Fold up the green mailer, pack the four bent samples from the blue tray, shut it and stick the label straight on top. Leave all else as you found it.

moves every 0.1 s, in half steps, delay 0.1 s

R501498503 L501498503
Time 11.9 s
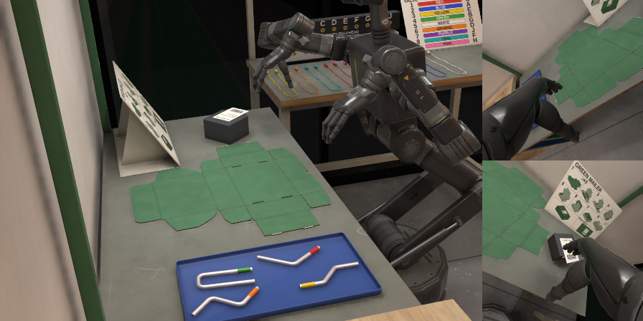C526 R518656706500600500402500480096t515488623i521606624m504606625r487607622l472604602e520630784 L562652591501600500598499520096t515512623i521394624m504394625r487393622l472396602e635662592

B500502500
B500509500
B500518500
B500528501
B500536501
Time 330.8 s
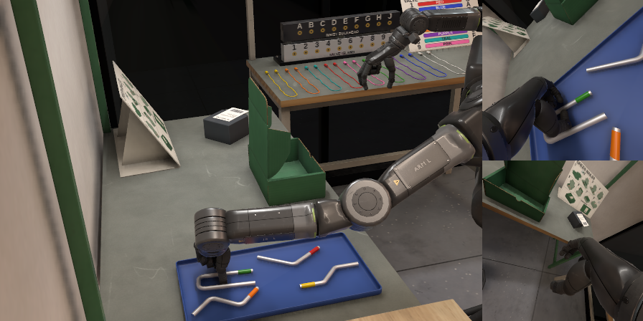C526 R601650681500600500400500505060t515509624i523584625m507584625r490540566l479539560e702606693 L478700507501600500513500401008t517471606i518439608m506457575r490460566l478461560e553645488

Li500505500
Li500505500
Li500505500
Lt500499500i500501500
Lt500496499i500502498m500500499r500500499l501500499
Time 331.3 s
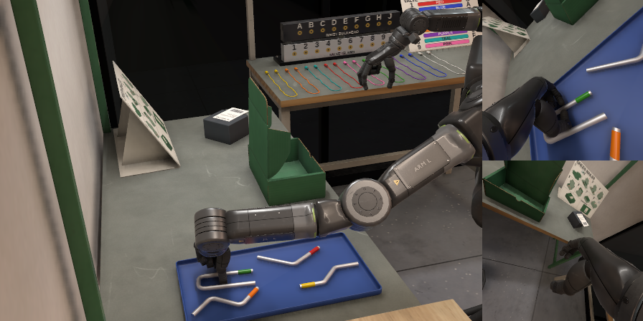C526 R601650681500600500400500505060t515509624i523584625m507584625r490540566l479539560e702606693 L478700507501600500513500401005t517471606i519447608m506457575r490460566l478461560e553645488

Lt501492497i501505496m500500497r500500497l501500497
Lt501489495i502509494
Lt501491495m500500497r500500497l501500497
Lt501490495i502512493m500500497r500500497l501500498
Lm500500497r500500497l500500498
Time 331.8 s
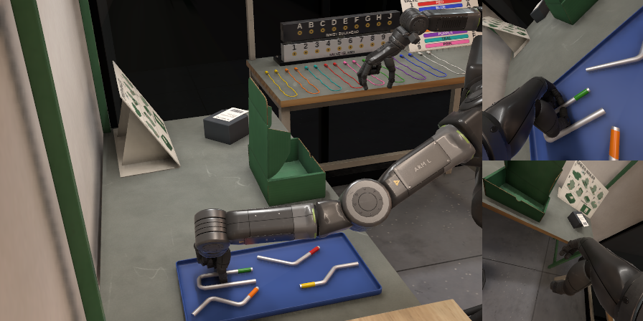C526 R601650680500600500400500505060t515509624i523584625m507584625r490540566l479539560e702606693 L478700507501600500513500401000t518466605i519447607m506457571r490460563l479461556e553645488

L500500500m500500497r500500497l500500498
Lt500491495m500500497r500500497l500500498
hold
Li501513492m500500497r500499498l500499498
hold
hold
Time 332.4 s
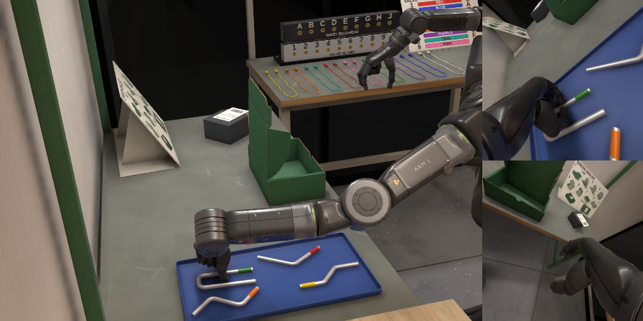C526 R601650681500600500400500505060t515509624i523584625m507584625r490540566l479539560e702606693 L478700507501600500513500401000t518465606i520447608m506457566r491460558l479460553e553645488

L500490500m500499498r499499499l500499499
L500478500499502502500
L500456500
L500438500m500499499r500499499l500499499
L502416501
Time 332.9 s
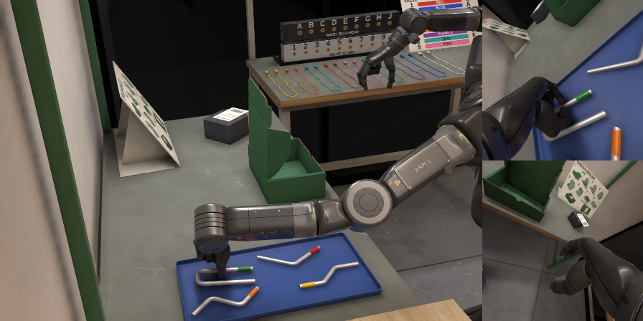C526 R601650681500600500400500505060t515509624i523584625m507584625r490540566l479539560e702606693 L478697507500600499512499401000t518465606i520447608m506456563r490459557l478459552e553645486

L504406502
L511408509500492500500t501491495r500498499
L525424522501484498500
L542444539501472498500
L554458549500464500500
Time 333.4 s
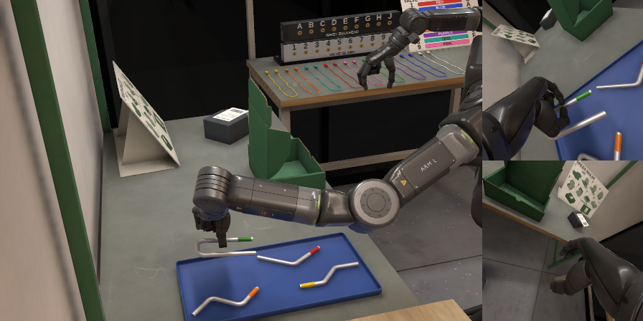C526 R601650681500600500400500505060t515509624i523584625m507584625r490540566l479539560e702606693 L480677509500600499517499402000t518465606i520447608m506455562r490457556l478458551e555643481

L562466557502458501500
L564470558503458499500
L563480560503458499500
L563492560503458499500
L561498559503458499500
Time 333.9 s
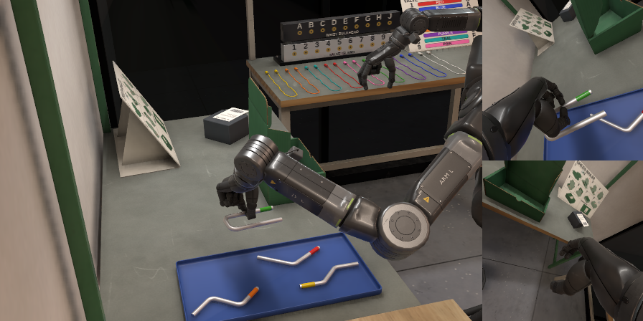C526 R601650680500600500400500505060t515509624i523584625m507584625r490540566l479539560e702606693 L494669522500600499548500412000t518465606i520447608m506455562r490457555l478458551e567651470

L559498558501458498500
L561498559501458498500
L563500560501458498500
L561500559501460498500
L561500559501460498500
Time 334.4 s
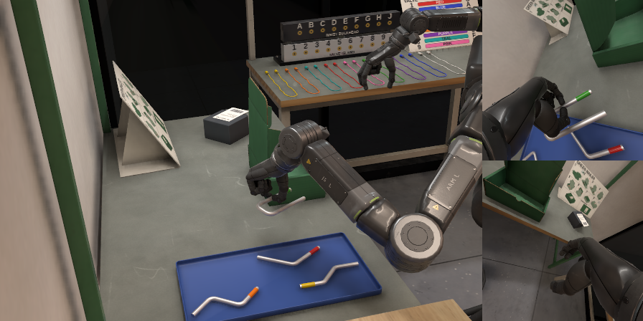C526 R601650681500600500400500505060t515509624i523584625m507584625r490540566l479539560e702606693 L509669536500600500576500435000t518465606i520447608m506455562r490457555l478458551e572656468

L561500559501458498500
L561500559500458500500
L559498558498458499500
L559498558498458499500
L555498554501462498500
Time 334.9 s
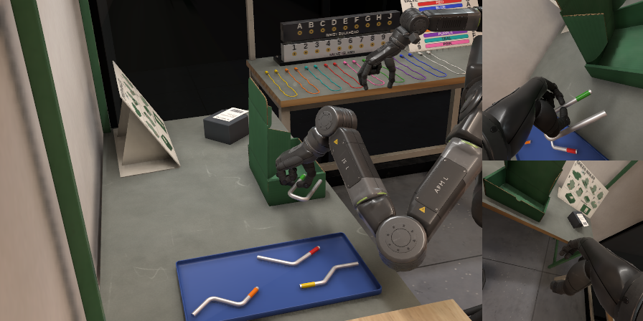C526 R601650681500600500400500505060t515509624i523584625m507584625r490540566l479539560e702606693 L525669551500600500594500465000t518465606i520447608m506455562r490457555l478458551e569663479

L551498552501466498500e460490559
L548500548501468498500i502513490e431428521
L544502542500470500500e411378503
L541506536499470497500e411362512
L542508537500470496500e420358540
